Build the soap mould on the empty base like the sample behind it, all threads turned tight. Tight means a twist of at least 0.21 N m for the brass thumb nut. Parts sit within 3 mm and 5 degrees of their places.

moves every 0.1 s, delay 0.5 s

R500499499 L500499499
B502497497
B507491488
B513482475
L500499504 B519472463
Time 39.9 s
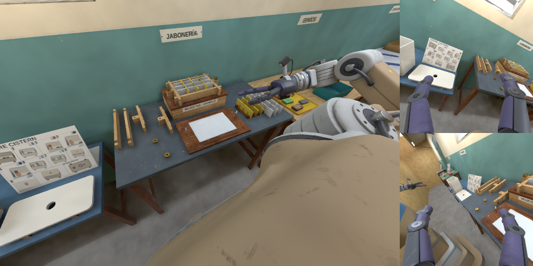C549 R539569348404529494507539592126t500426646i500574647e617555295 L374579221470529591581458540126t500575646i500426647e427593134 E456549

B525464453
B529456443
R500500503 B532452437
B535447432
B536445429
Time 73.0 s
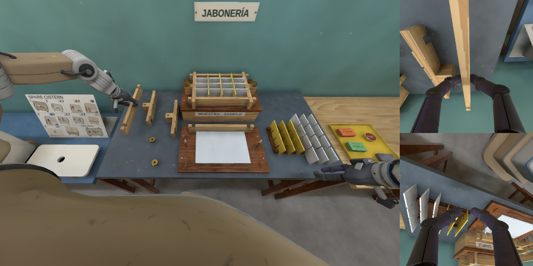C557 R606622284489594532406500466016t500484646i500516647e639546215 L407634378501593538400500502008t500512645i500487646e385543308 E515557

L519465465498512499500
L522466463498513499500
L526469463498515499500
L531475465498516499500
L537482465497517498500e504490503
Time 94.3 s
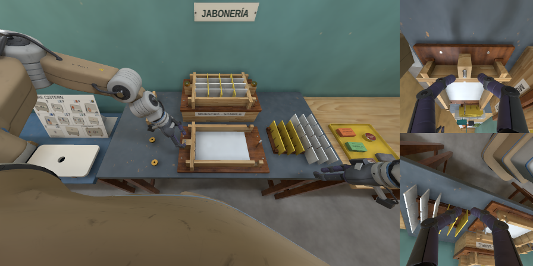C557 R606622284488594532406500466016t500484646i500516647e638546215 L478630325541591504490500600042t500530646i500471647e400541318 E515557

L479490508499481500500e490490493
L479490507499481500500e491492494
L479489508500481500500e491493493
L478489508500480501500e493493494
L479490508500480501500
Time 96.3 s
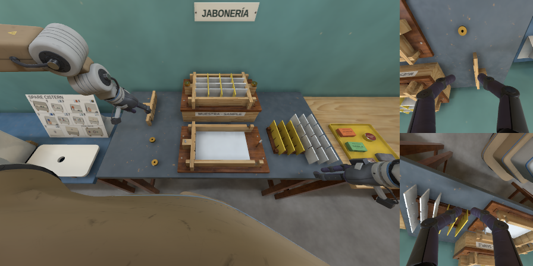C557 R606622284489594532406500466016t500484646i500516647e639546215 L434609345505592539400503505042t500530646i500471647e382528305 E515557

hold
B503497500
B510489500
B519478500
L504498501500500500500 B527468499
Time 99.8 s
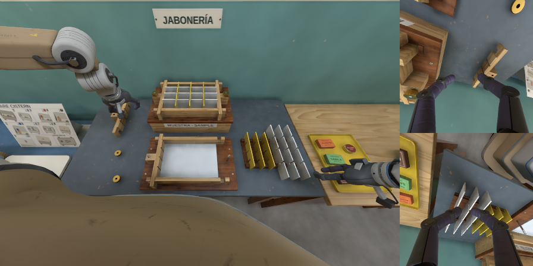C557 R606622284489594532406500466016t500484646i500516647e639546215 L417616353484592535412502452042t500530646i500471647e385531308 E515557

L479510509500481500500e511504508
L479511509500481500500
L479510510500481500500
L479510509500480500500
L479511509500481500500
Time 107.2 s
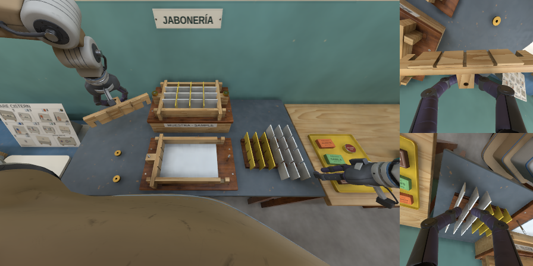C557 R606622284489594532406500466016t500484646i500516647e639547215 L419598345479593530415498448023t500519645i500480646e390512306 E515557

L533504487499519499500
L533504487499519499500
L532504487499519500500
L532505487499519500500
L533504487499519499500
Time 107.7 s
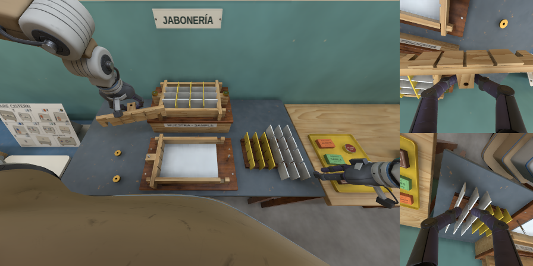C557 R606622284489594532406500466016t500484646i500516647e639547215 L437599338490593534402497480023t500519645i500480646e397509309 E515557

L532504487499519499500
L532505487499519499500
L533505487499519499500
L533504487499518499500
L532504487500519499500
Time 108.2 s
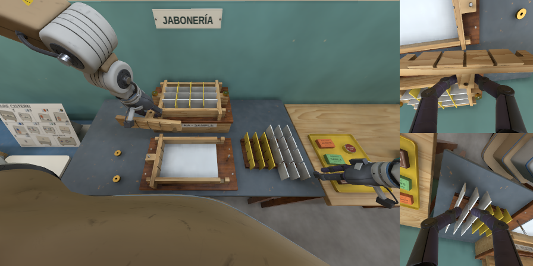C557 R606622284489594532406500466016t500484646i500516647e638547215 L455602332503594534401497516023t500519645i500480646e408509314 E515557

L532505487500519500500
L532504487499519500500
L532504487499519499500
L532504487499519499500
L532504488499519499500
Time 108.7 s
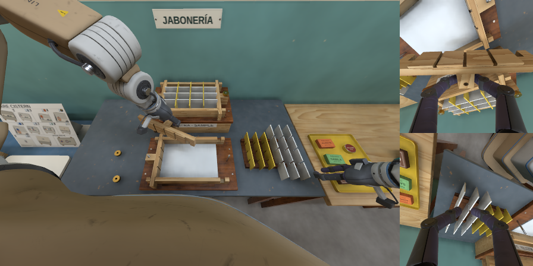C557 R606622284489594532406500466016t500484646i500516647e638547215 L474605325515594530413498549023t500519645i500480646e420512318 E515557

L532504488499519499500
L532505488500519499500e522507501
L533504488500519499500e523506500
L532504487500518499500e523507499
L532504487499519499500
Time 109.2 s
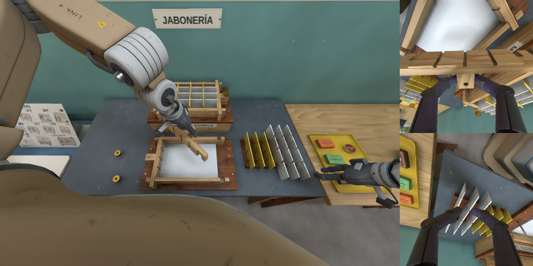C557 R606622284489594532406500466016t500484646i500516647e638547215 L492608319524595521435499576023t500519645i500480646e432516321 E515557

L532504488499519500500
L532504488500519500500
L532505488500518499500
L530507488499517499500
L522513491500513499500
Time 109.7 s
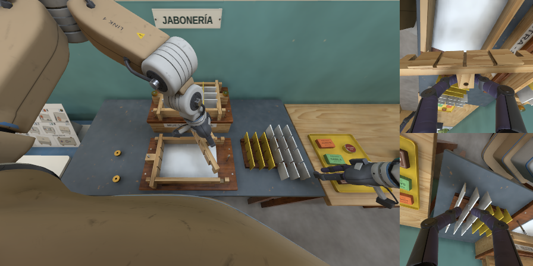C557 R606622284489594532406500466016t500484646i500516647e638546215 L510611312530595511466500594023t500519645i500480646e444519321 E515557

L513518494500508499500
L505516497500504499500
L500511499
L498505500
hold
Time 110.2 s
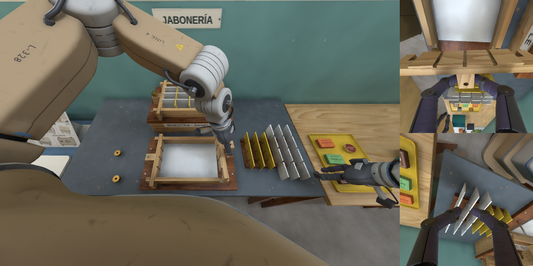C557 R606622284489594532406500466016t500484646i500516647e638546215 L527616306532595500497501600023t500519645i500480646e457525318 E515557

hold
hold
hold
hold
L498498500
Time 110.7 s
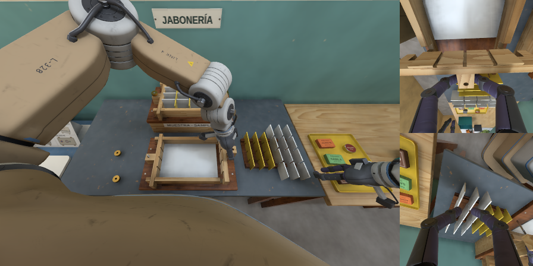C557 R606622284489594532406500466016t500484646i500516647e638546215 L528622305532595499501501600023t500519645i500480646e459530318 E515557

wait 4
L498499499
hold
hold
hold
L497500499
L497503499e502499499
L497504499e503502499
L498504499e502504500
L498504499e501503500
L498504499e501503500
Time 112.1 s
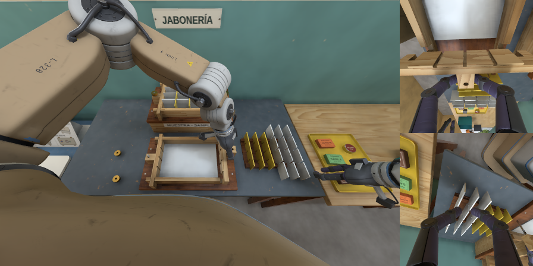C557 R606622284489594532406500466016t500484646i500516647e638546215 L528622306532595499501501600023t500519645i500480646e458530319 E515557

L499505499
L499505500
L498506499
L498505499
L499505499
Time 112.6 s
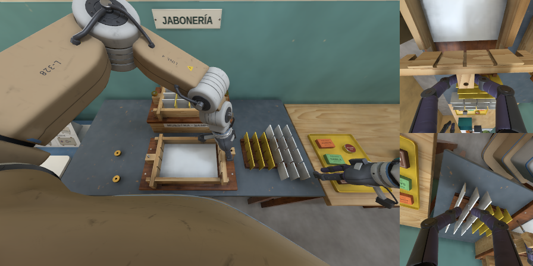C557 R606622284489594532406500466016t500484646i500516647e638546215 L527625306532595499501501600023t500519645i500480646e459531318 E515557

L499505499
hold
hold
hold
L499503499
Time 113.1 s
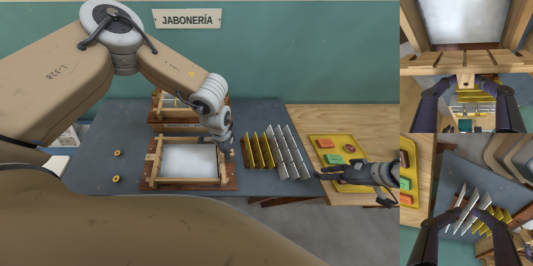C557 R606622284489594532406500466016t500484646i500516647e638547215 L527629306532595499501501600023t500519645i500480646e459534319 E515557

L499507499
L499508499500500499500
L498509499
L498510499500500498500
L499509499
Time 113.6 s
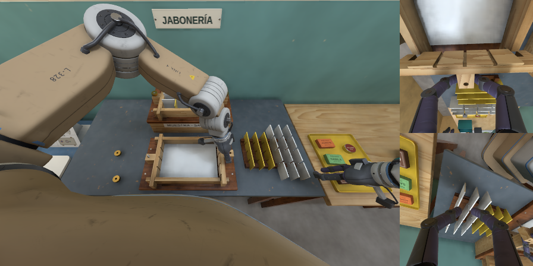C557 R606622284489594532406500466016t500484646i500516647e638547215 L528631306532595499501501600023t500519645i500480646e460535319 E515557

L499508499500500498500
L499506499
L499505500
L499503500
L499502499501500502500
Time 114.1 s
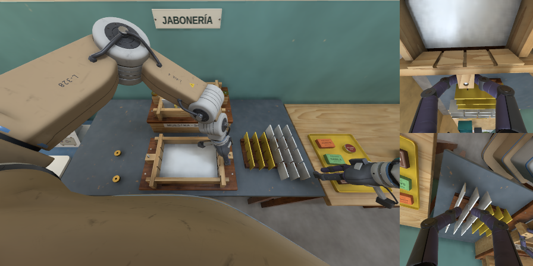C557 R606622284489594532406500466016t500484646i500516647e638547215 L528637305534594498501502600023t500519645i500480646e459540319 E515557

L498501499501500503500
L498500499500500502500
L498500499500500501500
hold
hold
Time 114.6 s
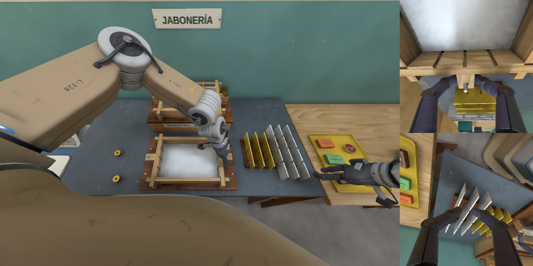C557 R606622284489594532406500466016t500484646i500516647e638547215 L528640305534594499501501600023t500519645i500480646e460543319 E515557

Li500537480
hold
Lt500482493i500529487
Lt500494498i500511497
Lt500501500i500499500
Lt500503500i500497500
L499500500t500504500i500495500
Lt500508500i500493500
Li500494500
hold
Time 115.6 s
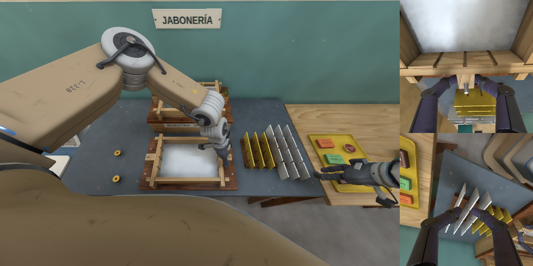C557 R606622284489594532406500466016t500484646i500516647e638547215 L528640305532595499501501600026t500521646i500479646e461543318 E515557

hold
hold
hold
hold
L498497499
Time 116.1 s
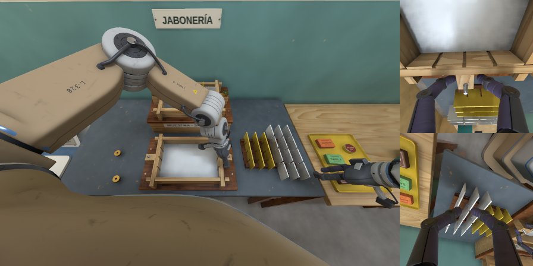C557 R606622284489594532406500466016t500484646i500516647e638547215 L528641306532595499501501600043t500530646i500471646e461543318 E515557

L498490499
L497483500
L488477502500497500500t500496499i500506499
L476476504500495500500t500499500i500502500
L462483506500492500500t500495500i500508499e469485510
L451492509500490500500t500501501i500500501e462487510
L447497510499489500500i500498501e456494509
L447498509499489501500e456496506
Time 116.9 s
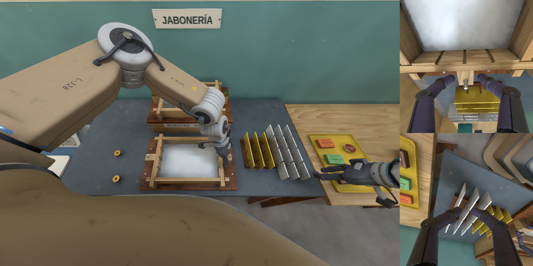C557 R606622284488594532406500466016t500484646i500516647e638547215 L527636306532595499500501600043t500530645i500470646e458538319 E515557

L446498510500489501500
L446498510500489501500
L448498510500489501500
L447498510500489501500
L447498509500489500500e442506486
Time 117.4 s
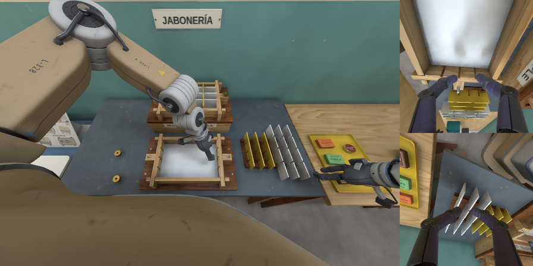C557 R606622284488594532406500466016t500484646i500516647e638547215 L504630310532595504483501599038t500528646i500474646e437533324 E515557

L446498509500489500500e440508480
L446499509500489501500e442510474
L446499509500489501500e446510470
L446500508500488501500
L447501506500488501500
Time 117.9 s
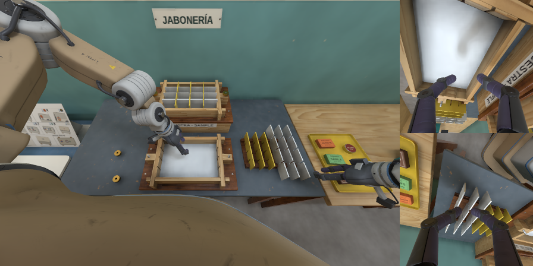C557 R606622284488594532406500466016t500484646i500516647e638546215 L476629316530595511463501593039t500529646i500472647e408533321 E515557

L447503504500488501500e458512457
L446505502500489501500e463512454
L446508499500489501500
L448510495500489501500
L450514491500489501500
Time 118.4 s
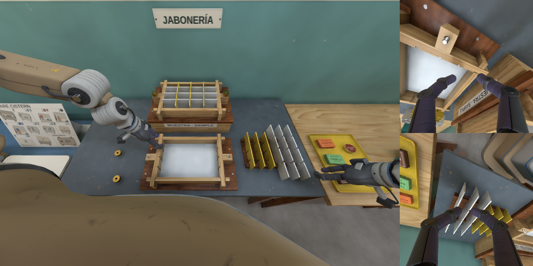C557 R606622284488594532406500466016t500484646i500516647e639546215 L448629322526595517444501583039t500529646i500472647e379537303 E515557

L453516488501489501500
L459515487501491500500
L465513488500492500500
L474510491500494501500
L483506494500496501500
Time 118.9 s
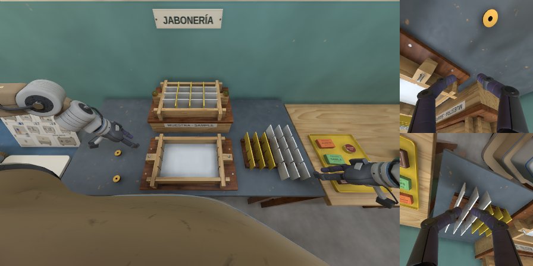C557 R606622284489594532406500466016t500484646i500516647e639547215 L419634322522595521428501570039t500529646i500472647e363543278 E515557

L492502497
hold
hold
hold
hold
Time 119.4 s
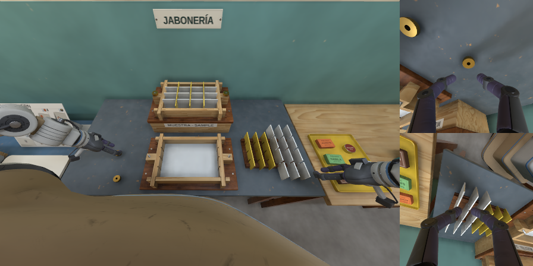C557 R606622284489594532406500466016t500484646i500516647e639547216 L401642317518595524419500559039t500529646i500472647e359544264 E515557

hold
L502499499
hold
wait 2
L500505499
L500511499
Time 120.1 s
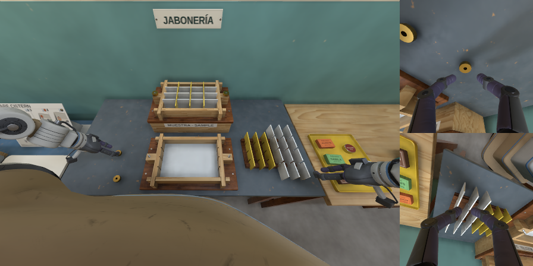C557 R606622284489594532406500466016t500484646i500516647e639547216 L400642317517595525418500558039t500529646i500472647e359544264 E515557

L500514499
L500514499
L500512499
L500509499
L500505499
hold
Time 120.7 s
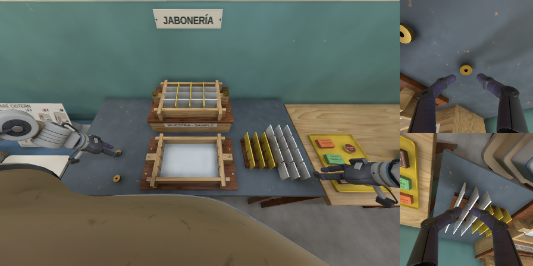C557 R606622284489594532406500466016t500484646i500516647e639547216 L400646317517595524418500558039t500529646i500472647e360544267 E515557

hold
Lt500494500i500506500
Lt500498500i500502500
Lt500495499i500508498
Lt500491497i500514496
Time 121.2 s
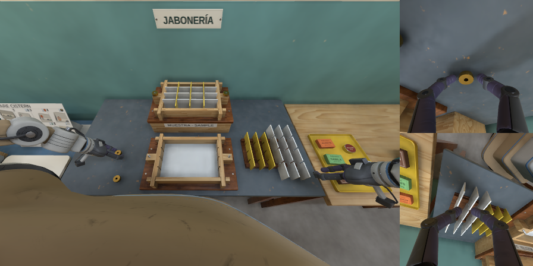C557 R606622284489594532406500466016t500484646i500516647e639547216 L400651317517595524419500558039t500529646i500473647e360544271 E515557

Lt500489497i500516495
hold
L500498499t500490497i500513496
L500493499e498497499
L500488499e498496495
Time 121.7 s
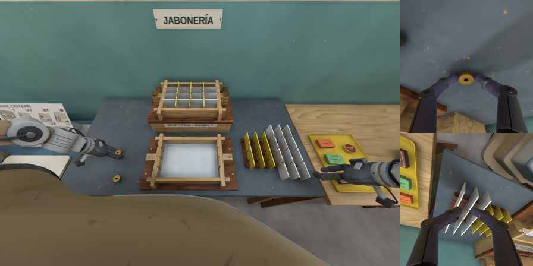C557 R606622284489594532406500466016t500484646i500516647e639547216 L400651317517595525418500558029t500524645i500478646e360544271 E515557

L500483498i500514496e497496490
L501479499e497497488
L501480500e498497491
L500486499
L500492499
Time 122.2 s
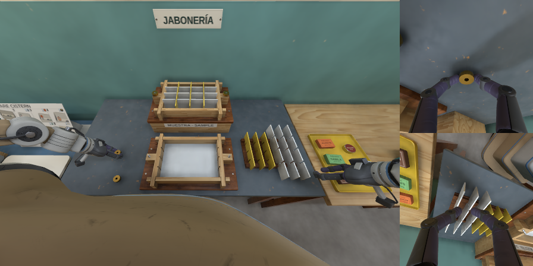C557 R606622284489594532406500466016t500484646i500516647e639547216 L400650317517595525418500558024t500521645i500480645e360544269 E515557

L500496500
hold
hold
L508496500500501500500
L517494502500503500500
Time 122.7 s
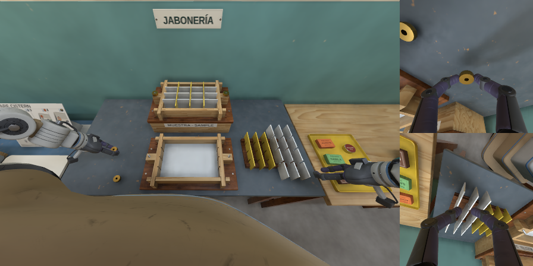C557 R606622284489594532406500466016t500484646i500516647e639547216 L400641317517595525418500558024t500521645i500480646e359542265 E515557

L528491505500505500500
L537487507500507500500
L544485508500508500500
L550484508500508500500
L552484507500509500500
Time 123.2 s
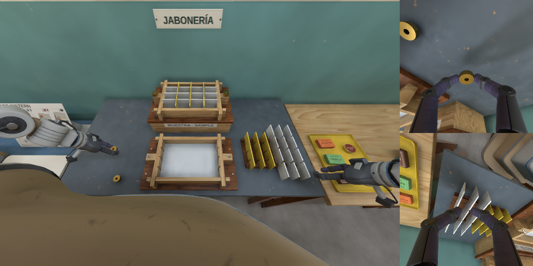C557 R606622284489594532406500466016t500484646i500516647e639547216 L402640317518595524419500559024t500521645i500480646e360542267 E515557

L552485506500509500500
L553486503500509500500
L553487500500510500500e541494549
L553489498499510500500
L553490496499509500500
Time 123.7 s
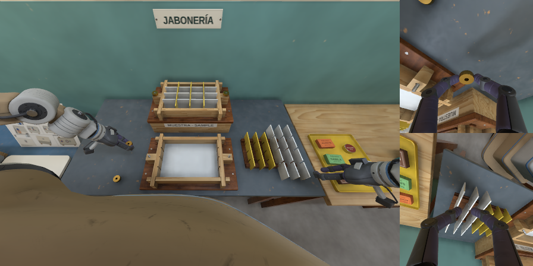C557 R606622284489594532406500466016t500484646i500516647e639547216 L425634321521595522428500569024t500521645i500480646e367544287 E515557

L553491493500509499500
L553492490500510499500
L552493489500509500500
L552494488500509500500e557495520
L553494487500509499500e556494514
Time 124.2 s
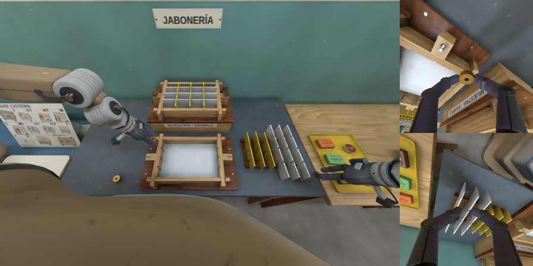C557 R606622284489594532406500466016t500484646i500516647e639547215 L453628322524596517441500581024t500521645i500480646e389542312 E515557

L551494488500509499500
L551494487500510499500
L552495487500510500500
L551494487500509500500
L552494487500509499500
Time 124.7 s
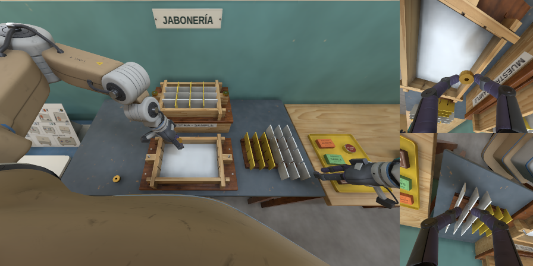C557 R606622284489594532406500466016t500484646i500516647e638546215 L482624316526596513456500590024t500521645i500480646e419539324 E515557

L551494488500509499500
L547497488500508499500
L534506491500506499500
L519514495500504499500
L508515498e511509495
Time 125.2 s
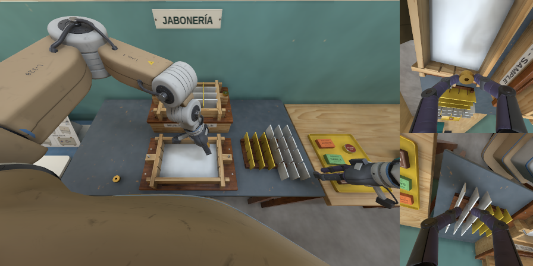C557 R606622284489594532406500466016t500484646i500516647e638547215 L510622310528596507472501596024t500521645i500480646e447539323 E515557

L501511499e504505498
L498504500
hold
hold
L498499499
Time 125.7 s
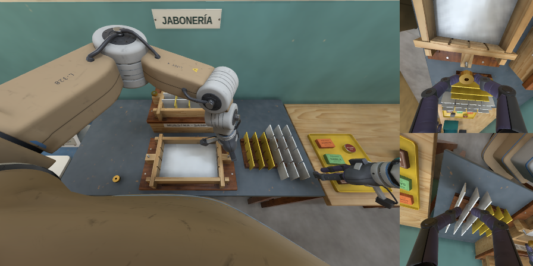C557 R606622284489594532406500466016t500484646i500516647e638547216 L529626305528596503484502599024t500521645i500480646e461542318 E515557

hold
L497499499
L497499499
L497499499
Lt500491498i500515495
hold
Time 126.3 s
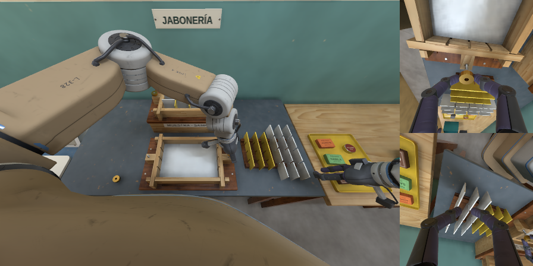C557 R606622284489594532406500466016t500484646i500516647e638547215 L530628305529596504483501599024t500521645i500480646e461543318 E515557

hold
hold
hold
hold
hold
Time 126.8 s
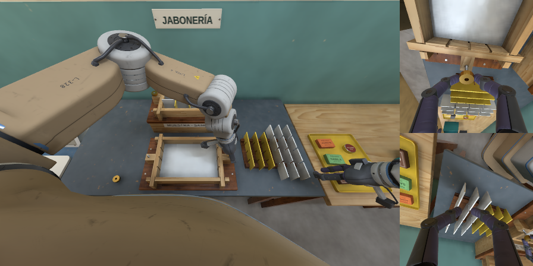C557 R606622284489594532406500466016t500484646i500516647e638547215 L529628305529596504483501599024t500522646i500481646e460543318 E515557

hold
L499498499
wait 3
L498500499502500500500
L497502498502500499500
L498502498502500499500
L498502499
L498502499
L498503499
L499503499
